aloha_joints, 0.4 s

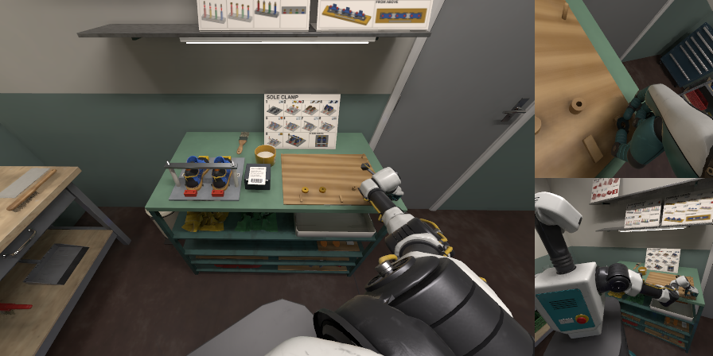R joints 8 50 47 15 -55 75, 290 -766 12, 0 0 -100, -1 -100 0, 9, tips 18 29 106, 18 62 108, 6 43 72, -10 40 64, -21 39 58. Torso joints 455. Base. Head -30 45. Camera 60 -47 710, 61 -35 -71, -50 -87 0
[0.147, 0.870, 0.822, 0.258, -0.959, 1.314, 0.09, 0.018, 0.029, 0.106, 0.018, 0.062, 0.108, 0.006, 0.043, 0.072, -0.010, 0.040, 0.064, -0.021, 0.039, 0.058, 0.455, 0.000, 0.000, 0.000, -0.524, 0.785]

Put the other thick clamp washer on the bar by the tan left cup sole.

[0.128, 0.881, 0.850, 0.272, -0.973, 1.323, 0.00, 0.017, 0.033, 0.104, 0.019, 0.057, 0.105, 0.006, 0.043, 0.067, -0.010, 0.040, 0.061, -0.020, 0.040, 0.055, 0.455, 0.000, 0.000, 0.000, -0.522, 0.784]
